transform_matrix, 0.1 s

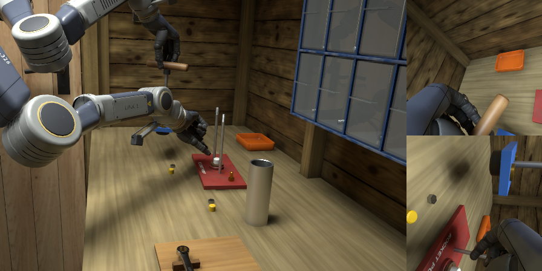R 602 117 70, 74 0 -67, 1 100 0, 15, tips 15 26 124, 15 68 126, 6 44 74, -10 40 66, -22 39 60. L 498 236 283, 0 0 -100, -71 -71 0, 19, tips 16 -25 124, 21 -64 124, 5 -54 126, -13 -54 122, -28 -57 109. Base. Camera 429 -817 377, 17 95 -27, 99 -16 5
right matrix: -0.669 0.005 0.744 0.602 0.004 1.000 -0.004 0.117 -0.744 0.000 -0.669 0.070; gripper: 0.015; thumb: 0.015 0.026 0.124; index: 0.015 0.068 0.126; middle: 0.006 0.044 0.074; ring: -0.010 0.040 0.066; little: -0.022 0.039 0.060
left matrix: 0.706 -0.708 -0.001 0.498 -0.708 -0.706 0.000 0.236 -0.001 0.000 -1.000 0.283; gripper: 0.019; thumb: 0.016 -0.025 0.124; index: 0.021 -0.064 0.124; middle: 0.005 -0.054 0.126; ring: -0.013 -0.054 0.122; little: -0.028 -0.057 0.109
base: 0.000 0.000 0.000

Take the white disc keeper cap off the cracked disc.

right matrix: -0.668 0.005 0.744 0.615 0.004 1.000 -0.003 0.116 -0.744 0.000 -0.668 0.058; thumb: 0.015 0.026 0.125; index: 0.015 0.068 0.125; ring: -0.009 0.040 0.066
left matrix: 0.706 -0.708 -0.001 0.498 -0.708 -0.706 0.001 0.236 -0.001 0.000 -1.000 0.284; gripper: 0.004; thumb: 0.015 -0.038 0.121; index: 0.021 -0.062 0.124; middle: 0.005 -0.043 0.120
